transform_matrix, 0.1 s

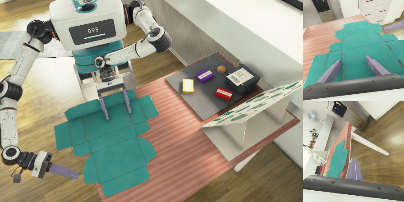R 659 -240 727, 43 77 -46, 2 -52 -85, 0. L 440 4 760, 74 0 -67, 0 -100 0, 100. Base. Camera 1029 -5 1608, -57 18 -80, 33 94 -3
right matrix: 0.901 0.021 0.434 0.659 -0.361 -0.520 0.774 -0.240 0.241 -0.854 -0.461 0.727; gripper: 0.000
left matrix: 0.673 0.002 0.740 0.440 0.001 -1.000 0.001 0.004 0.740 0.000 -0.673 0.760; gripper: 0.100
base: 0.000 0.000 0.000

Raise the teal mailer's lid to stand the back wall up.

right matrix: 0.901 0.016 0.434 0.660 -0.362 -0.522 0.772 -0.239 0.239 -0.853 -0.465 0.724
left matrix: 0.598 -0.016 0.801 0.436 -0.007 -1.000 -0.014 0.005 0.802 0.003 -0.598 0.743
